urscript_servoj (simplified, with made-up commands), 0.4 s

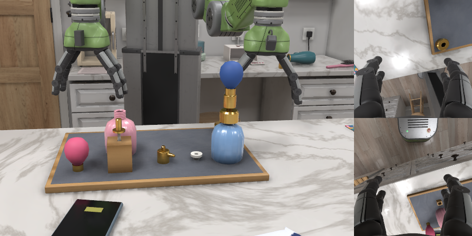R joints -19 -22 93 46 111 158 40, 456 -65 87, 0 0 -100, 0 100 0, 126, tips 18 -74 147, 18 74 147, -18 74 147, -18 -74 147. L joints 19 -30 95 52 73 -162 144, 434 318 86, 0 0 -100, 0 -100 0, 126, tips 18 74 147, 18 -74 147, -18 -74 147, -18 74 147. Torso joints 726. Base. Camera 1262 244 297, -94 -13 -31, -14 99 1
right: servoj([-0.3390, -0.3911, 1.6217, 0.8042, 1.9336, 2.7662, 0.7023])
right: rq_move(0)
right: set_thumb([0.018, -0.074, 0.147])
right: set_index([0.018, 0.074, 0.147])
right: set_middle([-0.018, 0.074, 0.147])
right: set_ring([-0.018, -0.074, 0.147])
left: servoj([0.3264, -0.5220, 1.6642, 0.9116, 1.2689, -2.8327, 2.5129])
left: rq_move(0)
left: set_thumb([0.018, 0.074, 0.147])
left: set_index([0.018, -0.074, 0.147])
left: set_middle([-0.018, -0.074, 0.147])
left: set_ring([-0.018, 0.074, 0.147])
set_torso([0.726])
set_base([0.000, 0.000, 0.0000])

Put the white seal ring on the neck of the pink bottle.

right: servoj([-0.3371, -0.4177, 1.6382, 0.8193, 1.9320, 2.7689, 0.6981])
left: servoj([0.3244, -0.5496, 1.6818, 0.9268, 1.2708, -2.8359, 2.5175])
set_base([0.064, 0.045, -0.0015])
